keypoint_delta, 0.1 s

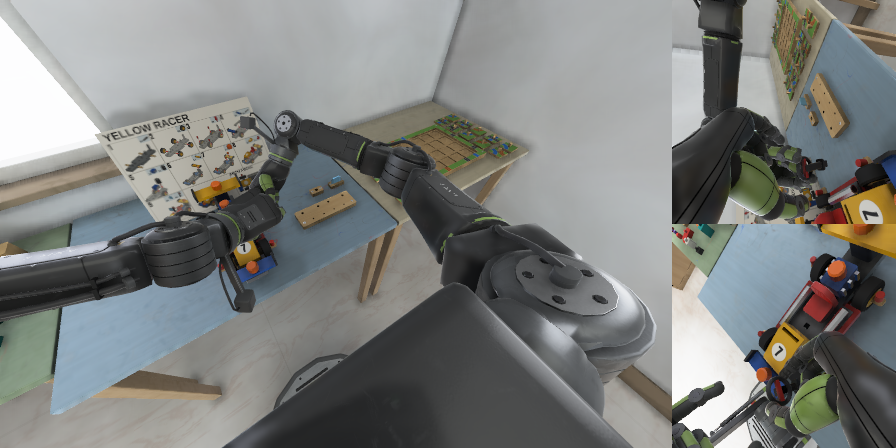R -178 419 357, 9 41 -91, -75 63 21, 18, tips 15 25 124, 15 70 125, 6 45 62, -10 43 56, -22 41 51. L -163 379 308, -35 74 57, -79 10 -61, 44, tips 15 -6 125, 15 -88 126, 6 -44 73, -10 -40 65, -21 -39 59. Base. Camera 588, 0 78 62, 100 0 0

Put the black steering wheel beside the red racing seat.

R489500499509509508531491499t501511498i501489497m500499501r500500500l501499501 L516515496481470520481489504t500494500i500506500m500500500r500500500l500500500 B500500500
